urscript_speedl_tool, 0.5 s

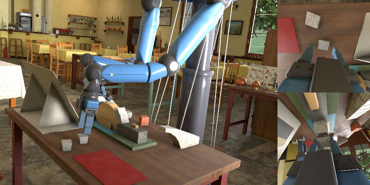R -162 306 1281, 41 77 -49, 77 0 64, 39. L -188 369 1029, -13 99 -7, -46 0 89, 64. Base. Camera 1227, 2 20 98, 100 -8 0

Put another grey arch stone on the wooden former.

speedl(in_tool([0.012, -0.002, 0.017, 0.00, 0.00, 0.00]), a=5) # right
rq_move(179) # right
speedl(in_tool([-0.001, 0.001, 0.062, -0.01, 0.00, 0.02]), a=5) # left
rq_move(81) # left
set_base([0.000, 0.000, 0.000])
